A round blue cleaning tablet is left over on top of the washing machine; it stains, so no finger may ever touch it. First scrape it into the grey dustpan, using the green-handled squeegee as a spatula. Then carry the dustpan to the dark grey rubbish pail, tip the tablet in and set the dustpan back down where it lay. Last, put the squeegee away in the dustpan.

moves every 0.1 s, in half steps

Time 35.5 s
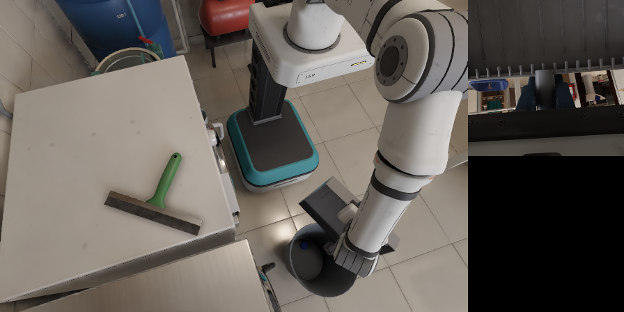C566 R591666284554566553435493576022e558550304

R444382545496508515500
R440386547494506517500
R436388548492506517500
R430392549490506518500
R424396549490506518500
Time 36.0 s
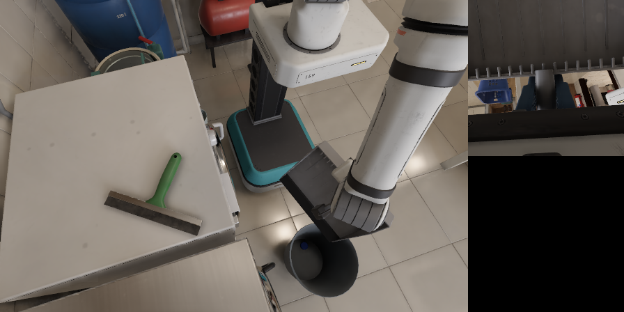C566 R574635297546577544442489581022e551515324

R420400550489504520500
R414404551487504520500
R406412550487504520500
R398420551487502520500
R392432550485502520500
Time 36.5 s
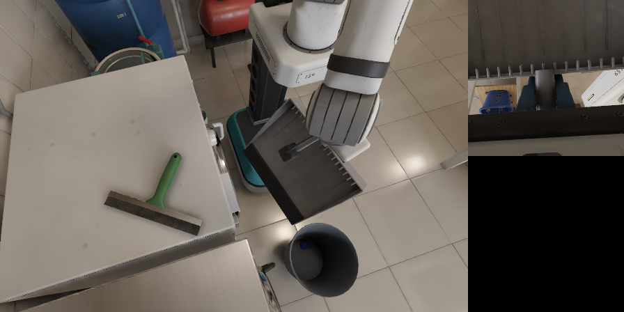C566 R550611311533589532448489585022e545492354

R384442549485502520500
R376454548485500520500
R371466547485500520500
R369482543484500518500
R365492542486500518500
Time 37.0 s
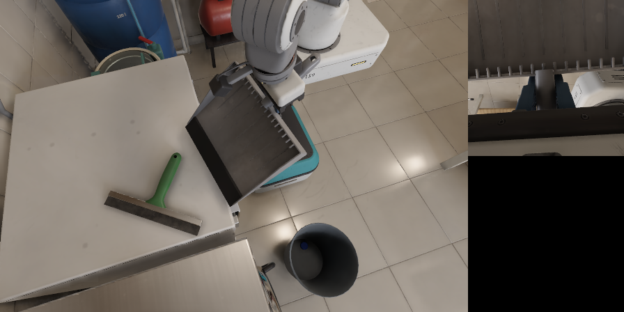C566 R518601325517597517451493587022e542484376

R362502540486500518500
R362510538486498516500
R364518538488498516500
R364524536488500516500
R363528534488500516500
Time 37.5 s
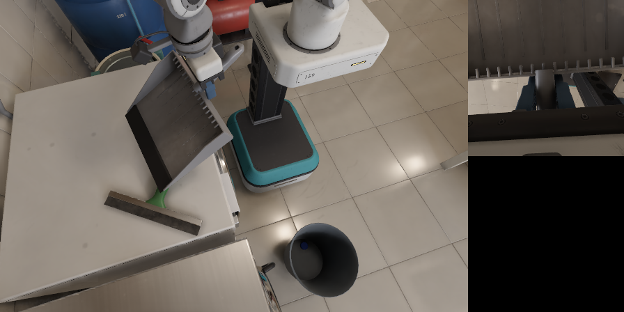C566 R481605336504600505451498587022e532486379

R364530536488498516500
R366534536488498516500
R366538536490500516500
R366540536490500518500
R368542535490500518500
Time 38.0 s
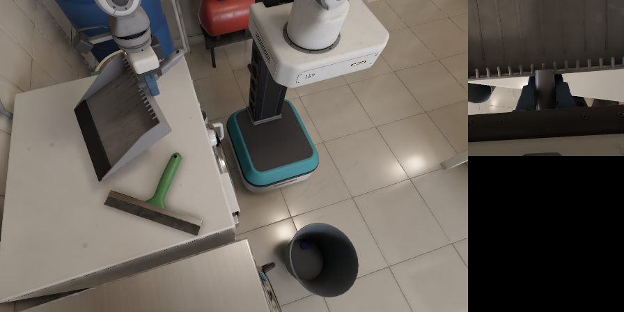C566 R446614346492600495451500587022e512493378

R370544535490500518500
R370546535490500518500
R374550534490500518500
R382552533492500515500
R395552529492500513500
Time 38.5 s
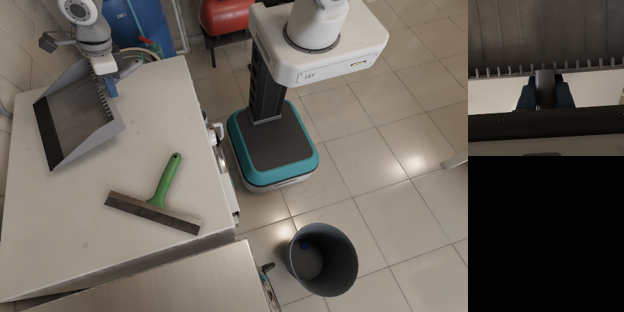C566 R413628355479597487450501587022e490507381

R410552523494500513500
R430550518495500511500
R447546512497500508500
R464540505497500507500
R480532501
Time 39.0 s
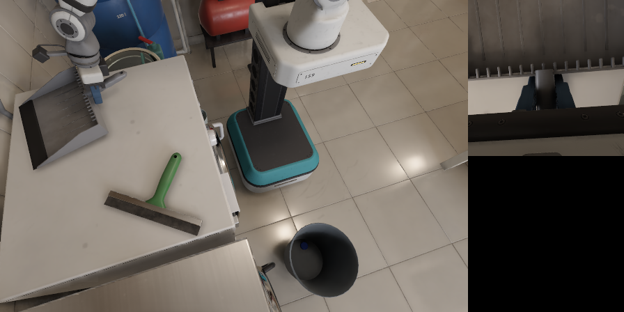C566 R396641360472595484450500587022e477521383

R490518499
hold
hold
hold
R502502502502500498528
hold
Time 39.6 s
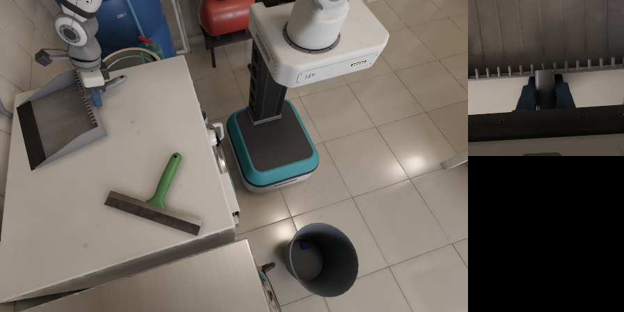C566 R394643360471594483450500587022e476523382

hold
hold
hold
hold
R504486501500500500511
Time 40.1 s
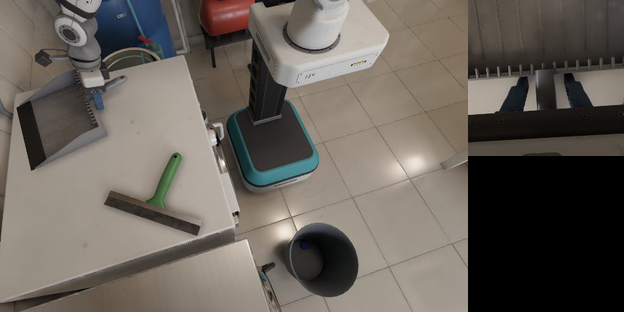C566 R394643360471594484450500587054e475523382

R511464505
R518444510
R522430513
R527434504500498500500
R534452487500492500500
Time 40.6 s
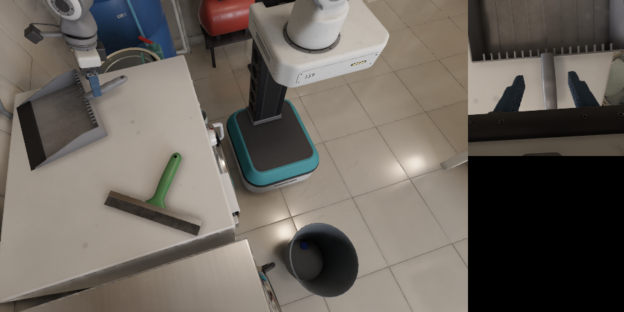C566 R400628361471594483449500586061e484512385

R549472463500484500500
R568482442500476500500
R584486427500470500500
R591490420500466500500
R595494416500466500500
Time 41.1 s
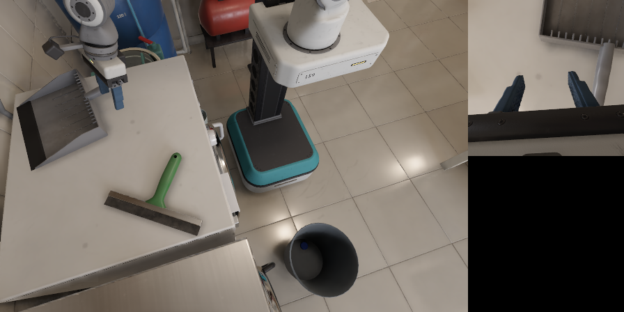C566 R421624343476594476429499570061e495503379

R597498415498466498500
R599500415498464498500
R597502413498464500500
R595506414498466500500
R591510416496468501500
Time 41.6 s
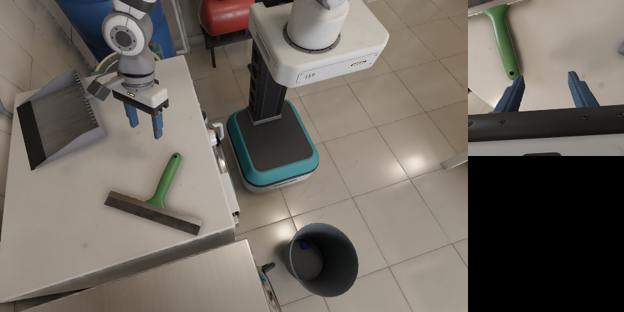C566 R447624320484594469410500544061e506499370

R576518422496472501500
R553528432498480500500
R530536445498488498500
R510534460498494498500
R501524478
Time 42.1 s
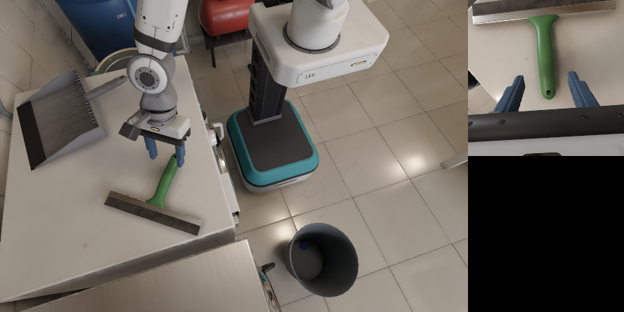C566 R457632304489593465405500531061e507503360

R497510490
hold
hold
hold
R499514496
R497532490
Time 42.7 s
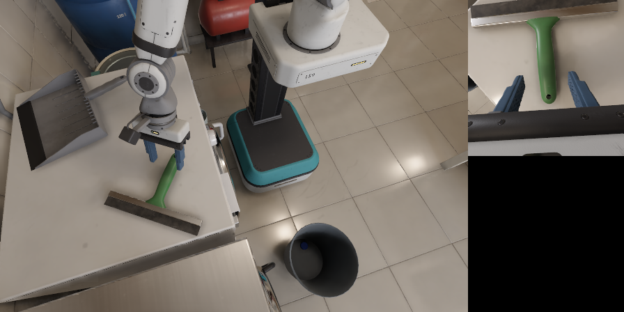C566 R457634304489593465405500531061e505505358

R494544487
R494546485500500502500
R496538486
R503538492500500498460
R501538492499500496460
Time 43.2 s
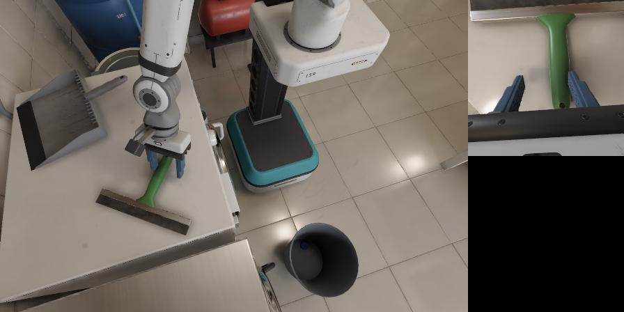C566 R455640301485592465405497532061e502509353

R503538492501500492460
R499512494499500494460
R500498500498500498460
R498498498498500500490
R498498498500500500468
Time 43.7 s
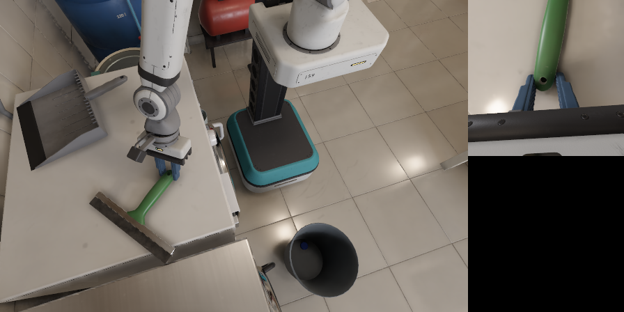C566 R455645300488593465405500532027e500512352

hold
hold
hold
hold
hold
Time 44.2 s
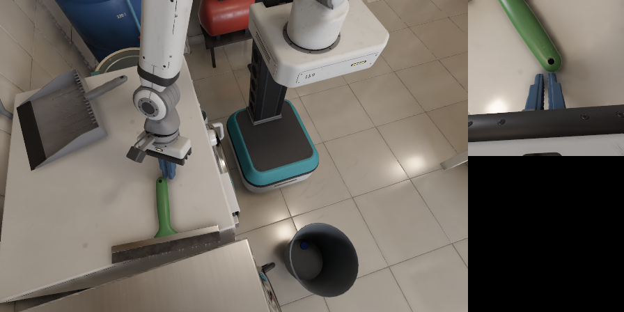C566 R456645300488593465405500532001e500512352

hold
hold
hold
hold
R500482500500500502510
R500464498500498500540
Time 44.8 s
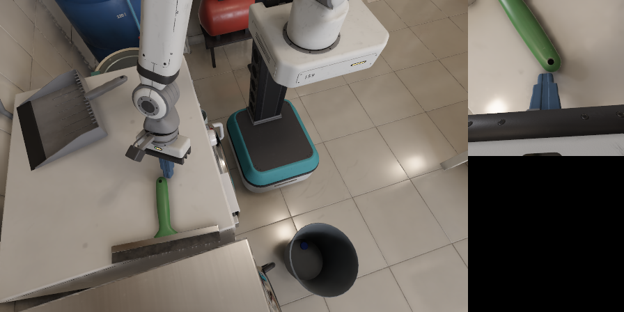C566 R455642300488593465405499532000e501511352

R496454486500484500540
R490456475500470500540
R491466467500460500540
R493478465500454500540
R495488466500458498500
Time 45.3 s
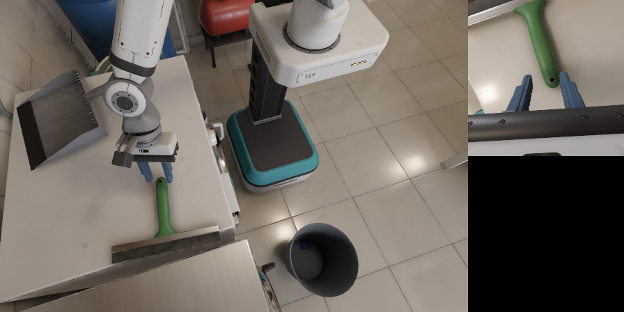C566 R454633292500593463400499499042e502510354

R496494470498468498500
R498496474498478500500
R501498478500488500500
R502500486500494500500
hold
